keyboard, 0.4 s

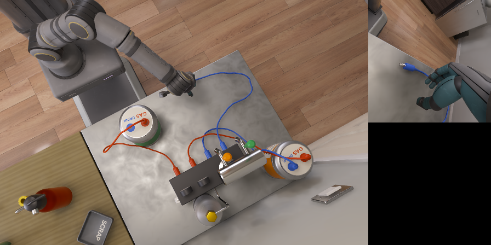R 27 1048 310, 28 91 -31, 7 31 95, 31, tips 13 18 105, 18 61 105, 3 61 105. Base. Camera 1146, 0 99 17, 100 0 0

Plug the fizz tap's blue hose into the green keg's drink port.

> a7 f7 w17 i3 q13 j9
